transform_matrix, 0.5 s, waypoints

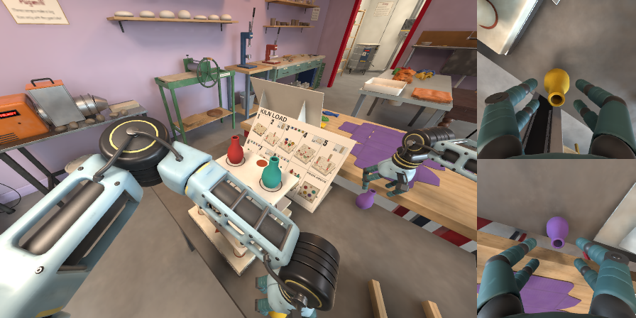R 565 -457 115, 18 -7 -98, 35 94 0, 57, tips 18 -37 131, 19 36 131, -19 36 131, -19 -36 131. L 222 -82 79, 0 1 -100, -1 -100 -1, 55, tips 18 35 131, 19 -36 131, -19 -36 131, -19 36 131. Base. Camera 139 5 554, 77 7 -63, 9 -100 0
right matrix: -0.921 0.347 0.177 0.565 0.341 0.938 -0.066 -0.457 -0.189 0.000 -0.982 0.115; gripper: 0.057; thumb: 0.018 -0.037 0.131; index: 0.019 0.036 0.131; middle: -0.019 0.036 0.131; ring: -0.019 -0.036 0.131
left matrix: 1.000 -0.006 -0.004 0.222 -0.006 -1.000 0.012 -0.082 -0.004 -0.012 -1.000 0.079; gripper: 0.055; thumb: 0.018 0.035 0.131; index: 0.019 -0.036 0.131; middle: -0.019 -0.036 0.131; ring: -0.019 0.036 0.131
base: 0.000 0.000 0.000

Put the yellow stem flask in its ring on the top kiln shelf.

right matrix: -0.921 0.347 0.177 0.565 0.341 0.938 -0.066 -0.457 -0.188 0.000 -0.982 0.115; index: 0.019 0.037 0.131
left matrix: 1.000 -0.006 0.005 0.222 -0.006 -1.000 0.005 -0.082 0.005 -0.005 -1.000 0.030; gripper: 0.040; thumb: 0.018 0.028 0.131; index: 0.019 -0.025 0.130; middle: -0.019 -0.026 0.130; ring: -0.019 0.026 0.130
